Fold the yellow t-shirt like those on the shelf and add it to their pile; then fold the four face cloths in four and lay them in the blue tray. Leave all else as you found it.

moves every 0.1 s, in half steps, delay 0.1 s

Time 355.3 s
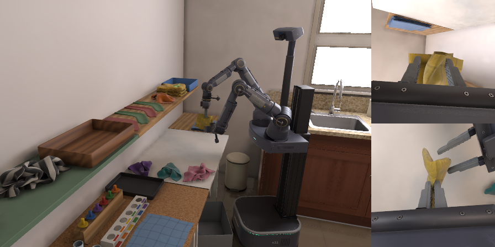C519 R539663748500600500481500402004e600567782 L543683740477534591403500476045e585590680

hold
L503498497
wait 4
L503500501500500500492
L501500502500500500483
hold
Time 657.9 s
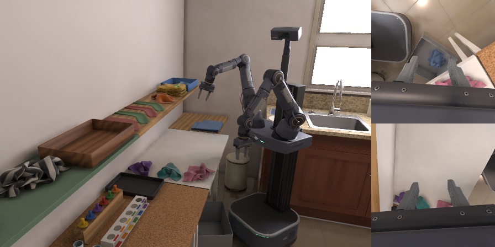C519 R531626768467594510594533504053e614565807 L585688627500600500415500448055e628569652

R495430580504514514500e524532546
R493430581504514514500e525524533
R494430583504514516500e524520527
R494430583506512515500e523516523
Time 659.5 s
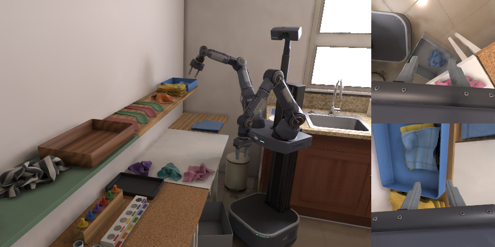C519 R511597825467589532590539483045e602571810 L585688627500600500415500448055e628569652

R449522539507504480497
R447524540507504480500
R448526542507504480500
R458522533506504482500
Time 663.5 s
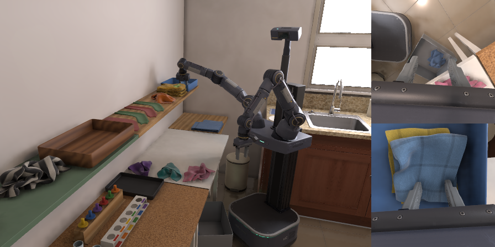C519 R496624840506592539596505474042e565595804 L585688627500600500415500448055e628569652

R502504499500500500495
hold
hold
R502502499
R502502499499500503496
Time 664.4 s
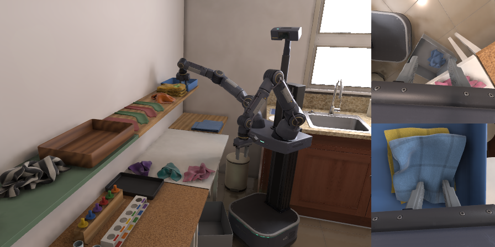C519 R496624840506592539596505474034e566595805 L585688627500600500415500448055e628569652

hold
hold
R501502502
R501502502501500502496
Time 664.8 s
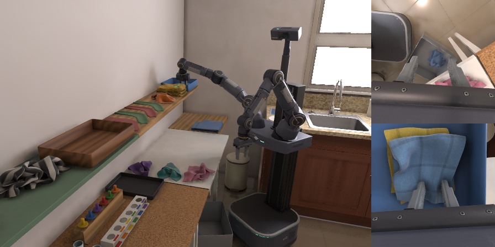C519 R496624840506592539596504474026e565595804 L585688627500600500415500448055e628569652

hold
R502502499
hold
R502502499500498500496
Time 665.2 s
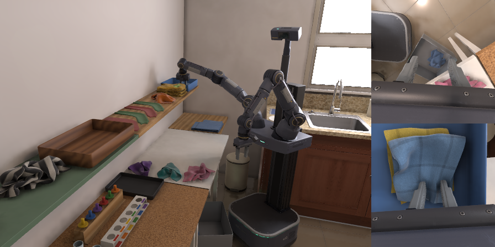C519 R496624840506592539596505474023e566595805 L585688627500600500415500448055e628569652

hold
hold
hold
R503502501498500501496
hold
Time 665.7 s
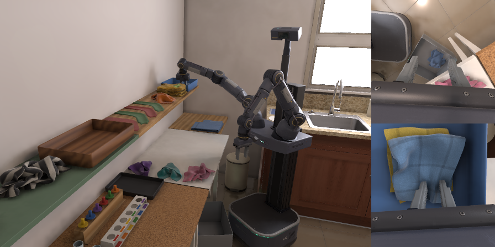C519 R496624840506592539597504474019e566595805 L585688627500600500415500448055e628569652

hold
R500502500501500502500
R500502500501500502496
hold
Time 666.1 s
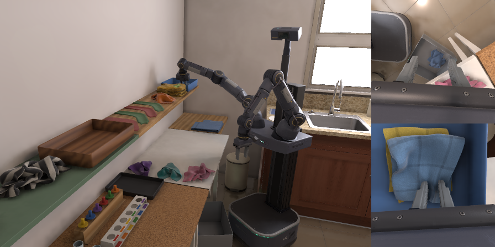C519 R496624840506592539597505474016e565595805 L585688627500600500415500448055e628569652

R503502501
hold
R503502501500500500495
hold
hold
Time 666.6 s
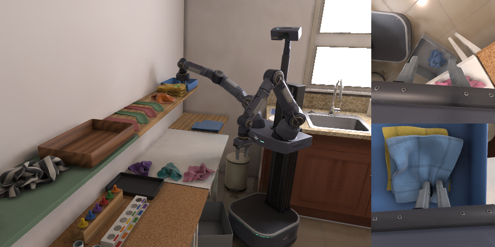C519 R496624840506592539597504474011e565595805 L585688627500600500415500448055e628569652

hold
R502502499501500502494
R502502499501500502495
R503502501500500500495
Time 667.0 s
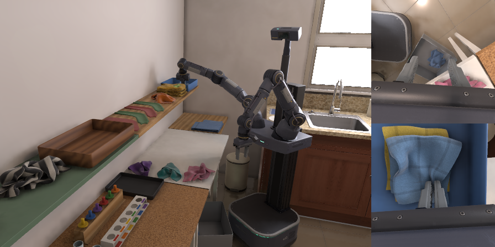C519 R496624840506592539596505474003e566595805 L585688627500600500415500448055e628569652

hold
hold
hold
hold
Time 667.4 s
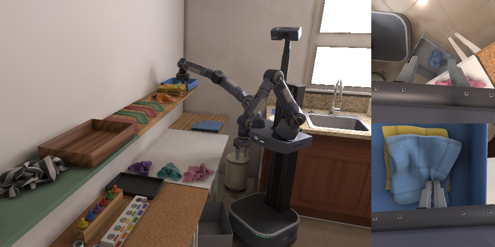C519 R496624840506592539597504474002e565595805 L585688627500600500415500448055e628569652

hold
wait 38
R505476502495496513500
R509448505491494525500
R515428509487492531500
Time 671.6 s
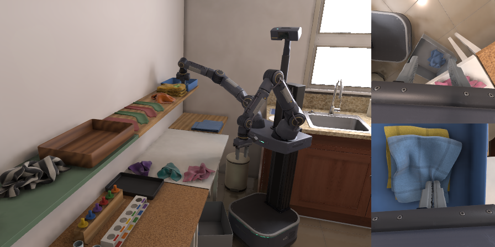C519 R496620841498593536596512476002e571591808 L585688627500600500415500448055e628569652

R514428507489492531500
R509430507493492534500
R508432508495492535500
R509432511496494536500
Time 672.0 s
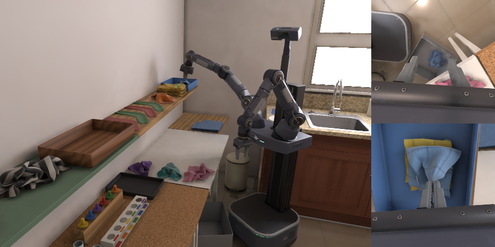C519 R498604843472591529592535481002e583584813 L585688627500600500415500448055e628569652

R511430511498494536500
R510430509499494538500
R510430509499494538500
R511430511499494538500
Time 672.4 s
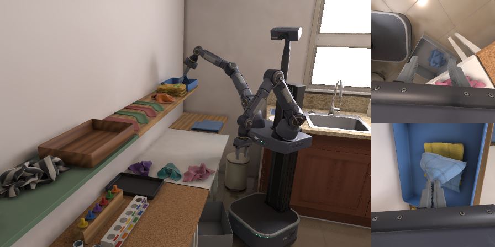C519 R499590845448581527581557484002e597578816 L585688627500600500415500448055e628569652

R510428509498494536500e555492516
R510422502500494537500
R512416497503496538500
R514416492505498537500
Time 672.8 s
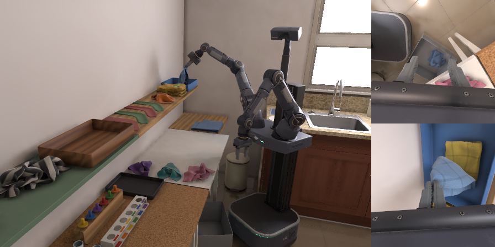C519 R501574845428565525564576487002e608576818 L585688627500600500415500448055e628569652

R513412490503500538500
R513414490503498538500
R513412490503498538500
R514412492505498537500e533506510
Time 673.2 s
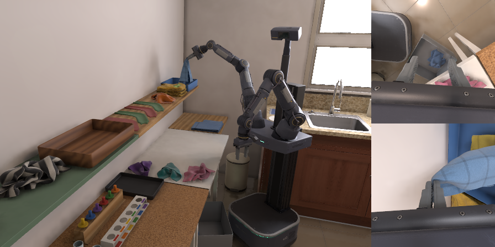C519 R503559844415547526545588489002e618574818 L585688627500600500415500448055e628569652

R518416486504500535500e530506509
R536444463502500519500
R558474438498500501500
R570488424498500490500
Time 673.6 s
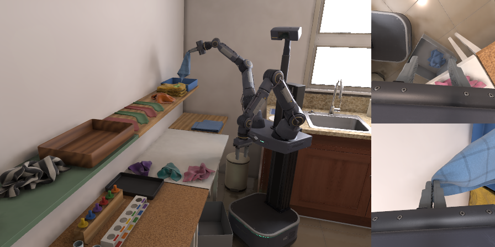C519 R509548837410534526532594490002e626574818 L585688627500600500415500448055e628569652

R572494424497498488500
R569494423496498486500e533496490
R570496424496500486500e525498493
R571494422496500486500
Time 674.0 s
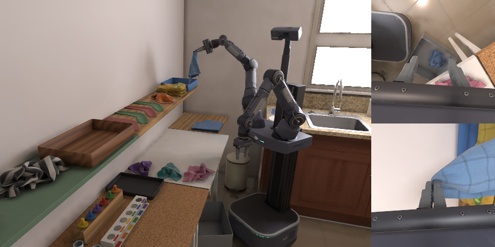C519 R524546819413542525541591488002e633572816 L585688627500600500415500448055e628569652

R569498423495500487500
R551522422488504483500
R532550423485508480500
R520566424482512477500
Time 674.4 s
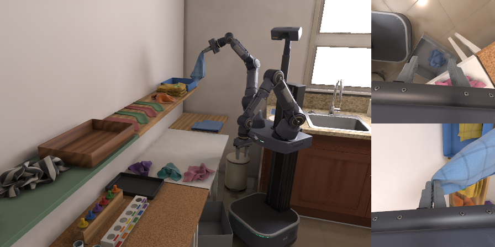C519 R533550805418552525548586482002e636570813 L585688627500600500415500448055e628569652

R519568422480512478500
R519566422480510478500
R520564424482510479500e482488488
R522564423482512479500
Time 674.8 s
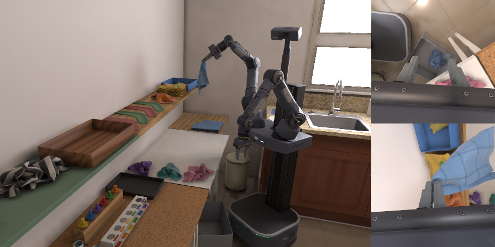C519 R536566788430568523559573465002e635567810 L585688627500600500415500448055e628569652

R521564422481512480500
R520564424480510478500
R520562424481510480500
R521562422481510480500
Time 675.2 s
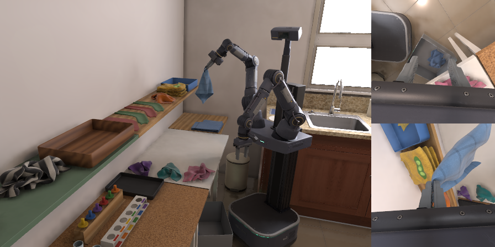C519 R539577774441578519564560453002e631564806 L585688627500600500415500448055e628569652

R522566423481512480500
R520578439483516475500
R521592456484520472500
R522602465484524472500
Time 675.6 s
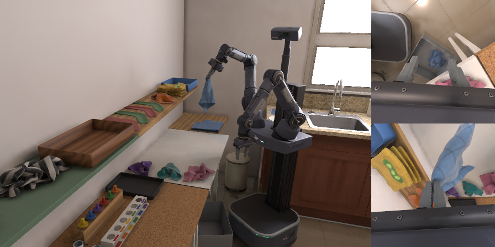C519 R543594761457589515567542439002e626561801 L585688627500600500415500448055e628569652

R524600466485524474500
R524602466484524472500
R524602464484524472500
R524600464484524472500
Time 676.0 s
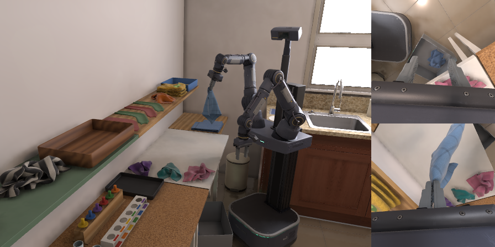C519 R547615754477597510561523424002e622558796 L585688627500600500415500448055e628569652

R523598462484522472500
R523598462484522472500
R520590465485522474500
R515556478491514484500
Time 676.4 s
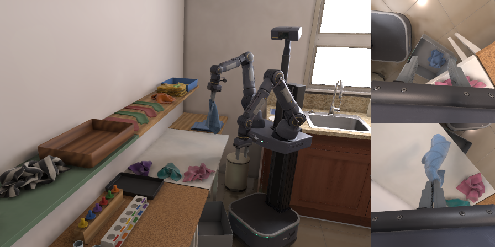C519 R551637746499600501549501413002e615556789 L585688627500600500415500448055e628569652

R508522492496506495500
R504500500
hold
hold
